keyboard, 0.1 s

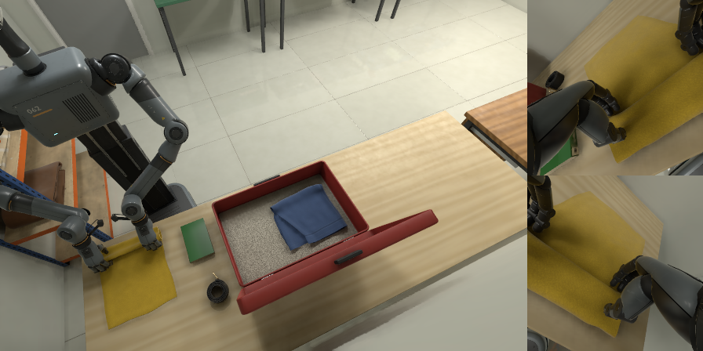R -731 1140 304, -8 98 17, 40 18 -90, 35, tips 16 21 123, 26 72 124, 6 72 124, -15 73 121. L -552 1143 383, -7 98 17, -40 -18 90, 34, tips 17 -22 124, 26 -73 124, 6 -73 124, -15 -73 121. Base. Camera 1172, -3 85 53, 100 4 0

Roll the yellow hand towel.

R> d1 s1 k1 l1 z5 thumb 0 -2 0 index 0 2 0 middle 0 1 0 ring 0 1 0 L> s2 k1 l1 z5 thumb 0 1 0 index 0 -1 0 middle 0 -1 0 ring 0 -1 0
